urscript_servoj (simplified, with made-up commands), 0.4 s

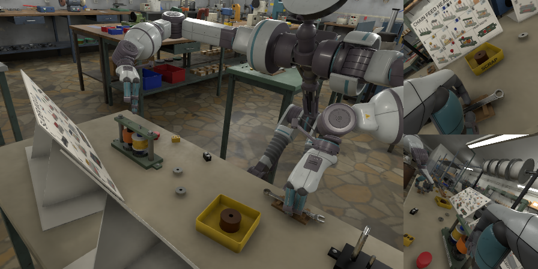R joints -36 107 61 102 148 -31 -63, 755 -319 123, 26 37 -89, 52 73 45, 0, tips 30 55 100, 26 60 154, 8 55 93. L joints 141 65 -119 125 53 -64 78, 678 281 13, -3 -1 -100, -99 -12 3, 9, tips 24 -37 133, 26 -79 135, 8 -55 88. Torso joints 344. Base. Camera 1280 444 514, -68 -57 -47, -67 74 7
right: servoj([-0.6291, 1.8601, 1.0687, 1.7809, 2.5891, -0.5404, -1.1036])
right: rq_move(255)
right: set_thumb([0.030, 0.055, 0.100])
right: set_index([0.026, 0.060, 0.154])
right: set_middle([0.008, 0.055, 0.093])
left: servoj([2.4568, 1.1402, -2.0743, 2.1829, 0.9255, -1.1102, 1.3583])
left: rq_move(235)
left: set_thumb([0.024, -0.037, 0.133])
left: set_index([0.026, -0.079, 0.135])
left: set_middle([0.008, -0.055, 0.088])
set_torso([0.344])
set_base([0.000, 0.000, 0.0000])

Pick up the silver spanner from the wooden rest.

right: set_thumb([0.030, 0.055, 0.099])
right: set_middle([0.008, 0.054, 0.094])
left: servoj([2.4667, 1.1435, -2.0650, 2.1858, 0.9422, -1.1200, 1.3474])
left: rq_move(233)
left: set_index([0.026, -0.080, 0.135])
left: set_middle([0.008, -0.055, 0.092])
set_base([0.000, 0.000, 0.0005])
